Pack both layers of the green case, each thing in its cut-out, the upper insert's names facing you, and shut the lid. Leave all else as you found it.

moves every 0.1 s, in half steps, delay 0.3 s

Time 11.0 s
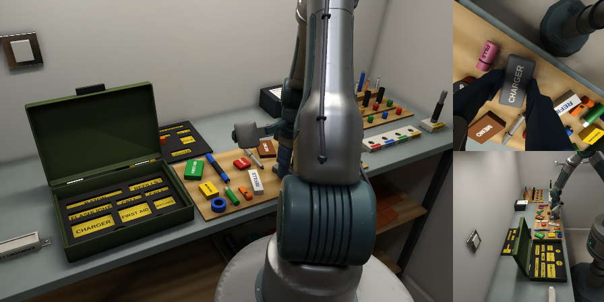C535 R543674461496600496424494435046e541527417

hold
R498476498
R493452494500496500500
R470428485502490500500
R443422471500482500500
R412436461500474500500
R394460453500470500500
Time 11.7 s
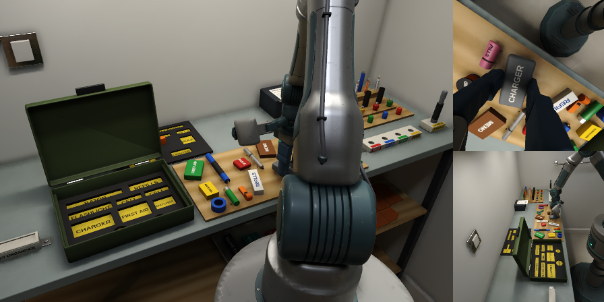C535 R542670461496600496425494434045e541525414

R382482448500466500500
R380492448500464500500
R378498447500462502500
R380498448500462502500
R380498448500460502500
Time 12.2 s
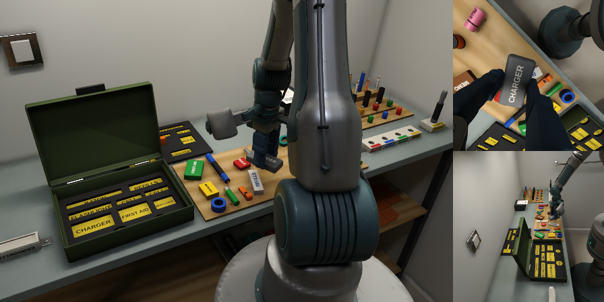C535 R521658452498600496442495419045e529515401

R380498448500458502500
R378498447500458502500
R378498447498458502500
R380498448498458502500
R380498448500458502500
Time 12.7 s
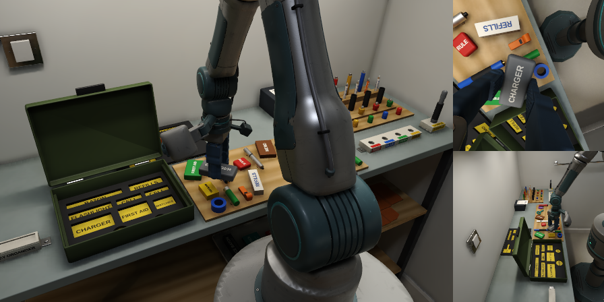C535 R492658439500600495472495404045e513513394

R380498448500460502500
R380498448500462502500
R380498448500462502500
R380500450500464502500
R382502450500468502500
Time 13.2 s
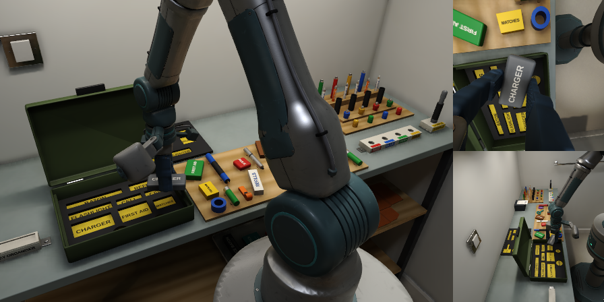C535 R462658426502600495508495400045e498515388

R388508451499470504500
R405518457497476503500
R427528468500482502500
R459534483500488502500
R483532494
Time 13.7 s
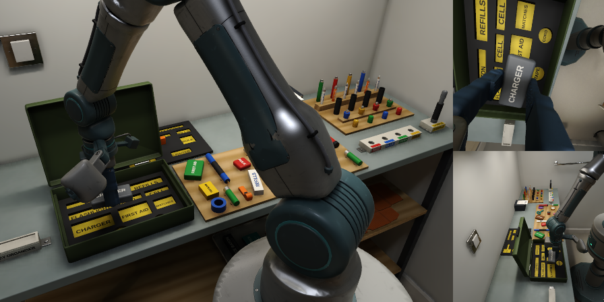C535 R433659414503600496537495407045e482521382

R500520500
hold
hold
hold
R502498498
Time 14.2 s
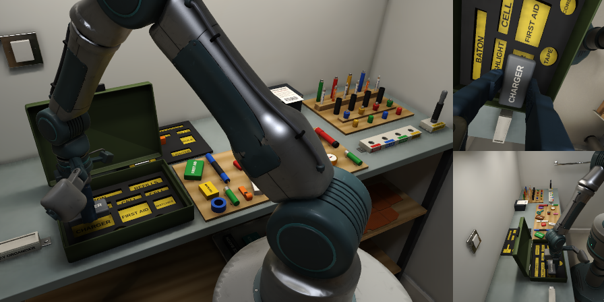C535 R422666409503600495546494411045e473528382

hold
R504498499
R506498501
hold
hold
hold
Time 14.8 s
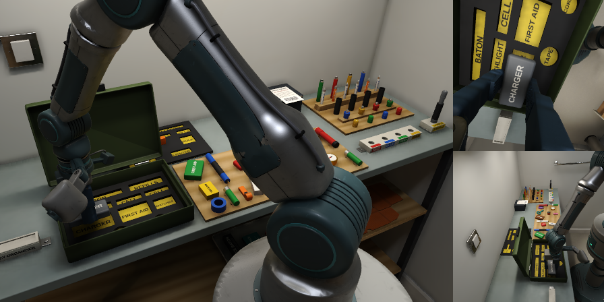C535 R422666409503600495546494411045e473528382

hold
R502496498
hold
hold
hold
hold
hold
R502494498
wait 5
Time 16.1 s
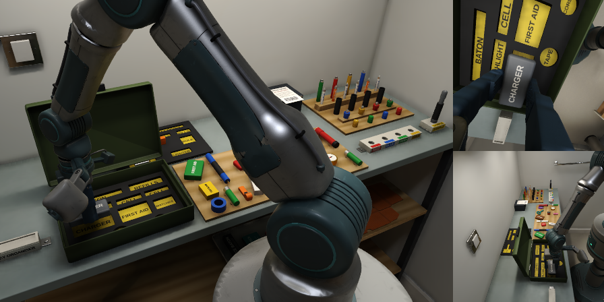C535 R423666409503600495546495411045e473528382

hold
R506516501
R508532502500500498500
R508538502
R502528500
R502520498
R502514498
R502508500
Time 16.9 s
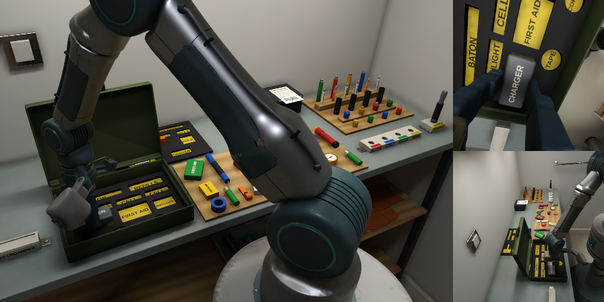C535 R423672410504600495545494411045e471531384

R502502500502500502503
R502498500
R502498498500500500500
hold
hold
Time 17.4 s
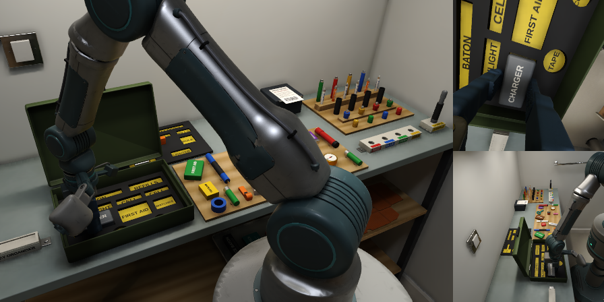C535 R423676410503600496546495411049e469533385

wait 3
R504474499500498500500
R508448502500494500494
R530424513500478500500
R558418527498462500500
R588434546497444497500
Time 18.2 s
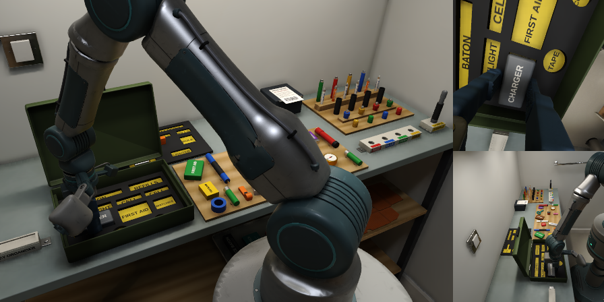C535 R424675410504600495546494411049e469532385

R609458556497434495500
R618484560497428495500
R618494560497426493500
R618498560499424494500
R616498560500424492500
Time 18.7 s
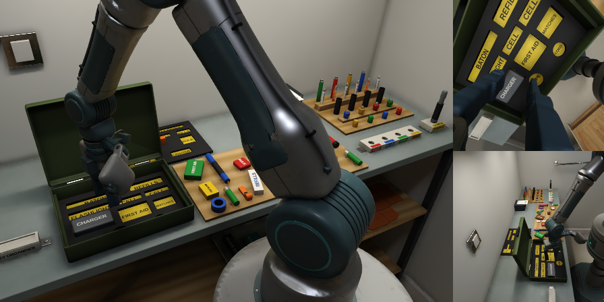C535 R439659418506600495574493433043e484521384

R618498560500424492500
R620500562502424492500
R620502562501428494500
R616506562503434495500
R601518554503446495500
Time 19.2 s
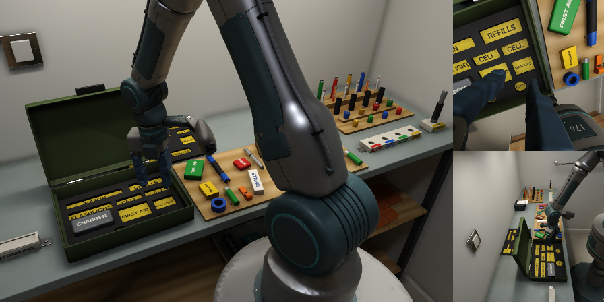C535 R467658433511599498599489492043e497517391

R581528542503458495500
R548536525503474495500
R520536510503486497500
R504524499
R500508498
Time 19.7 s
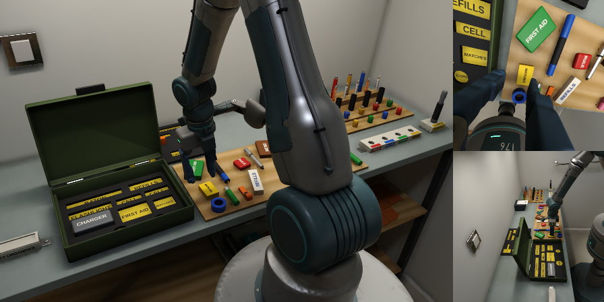C535 R493661447513599505589486543043e508517398

hold
hold
hold
hold
hold
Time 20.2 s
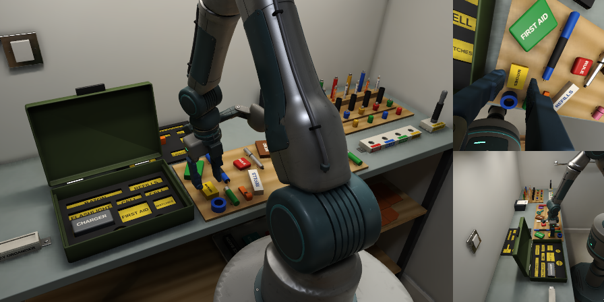C535 R495667448514599507586484548043e507520402

R498498498
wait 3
R502512500
R502526500
R500532500
R500526498
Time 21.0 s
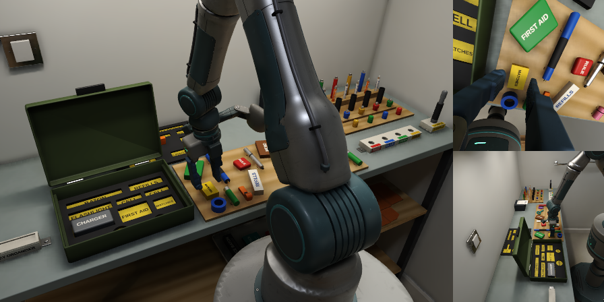C535 R495667448514599507586484548043e507520402

R498518498
R499514496
R498508498
hold
R500500498
